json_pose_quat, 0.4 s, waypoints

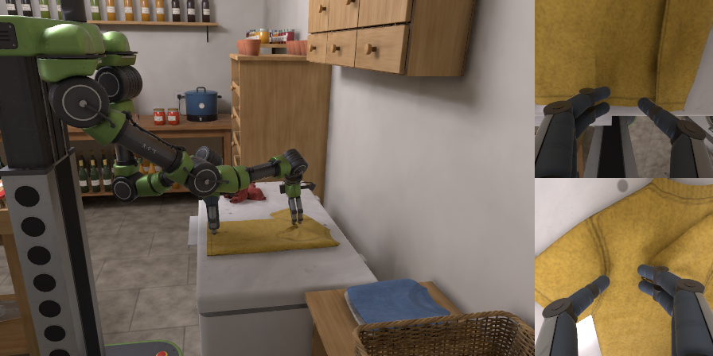R 687 85 882, 10 -9 -99, 0 -100 9, 36, tips 0 -27 145, 12 26 147, -12 26 146. L 388 6 899, 5 -11 -99, 0 -99 11, 36, tips 0 27 145, 12 -26 147, -12 -26 146. Base. Camera 389 -1193 1484, 14 94 -32, 99 -15 1
{"right": {"position": [0.687, 0.085, 0.882], "rotation": [0.047, 0.998, 0.003, 0.050], "gripper": 0.036, "thumb": [0.000, -0.027, 0.145], "index": [0.012, 0.026, 0.147], "middle": [-0.012, 0.026, 0.146]}, "left": {"position": [0.388, 0.006, 0.899], "rotation": [0.054, 0.998, 0.002, 0.026], "gripper": 0.036, "thumb": [0.000, 0.027, 0.145], "index": [0.012, -0.026, 0.147], "middle": [-0.012, -0.026, 0.146]}, "base": [0.000, 0.000, 0.000]}

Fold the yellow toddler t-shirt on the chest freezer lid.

{"right": {"position": [0.682, 0.097, 0.905], "rotation": [0.046, 0.997, 0.002, 0.067], "thumb": [0.000, -0.028, 0.145]}, "left": {"position": [0.389, 0.025, 0.916], "rotation": [0.042, 0.998, 0.000, 0.042]}}
